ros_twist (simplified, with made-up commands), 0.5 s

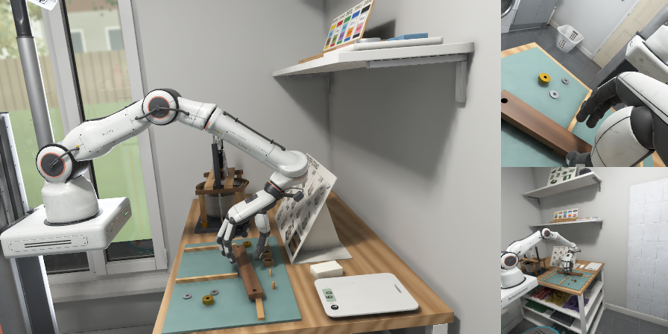R 581 -121 69, -13 -2 -99, -98 -14 14, 52, tips 22 31 176, 33 103 178, 9 105 177, -14 57 93, -30 55 84. Base. Camera 589 -1141 554, 3 98 -21, 100 -5 -8

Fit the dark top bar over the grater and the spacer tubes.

twist: {linear: {x: 0.000, y: -0.001, z: -0.064}, angular: {x: 0.00, y: 0.00, z: 0.00}}
gripper: {position: 0.052}
thumb: {thumb_x: 0.000, thumb_y: -0.012, thumb_z: 0.003}
index: {index_x: 0.000, index_y: 0.005, index_z: 0.001}
middle: {middle_x: 0.000, middle_y: 0.000, middle_z: 0.003}
ring: {ring_x: 0.000, ring_y: 0.000, ring_z: 0.003}
little: {little_x: 0.000, little_y: 0.000, little_z: 0.003}
cmd_vel: {linear: {x: 0.000, y: 0.000}, angular: {z: 0.000}}
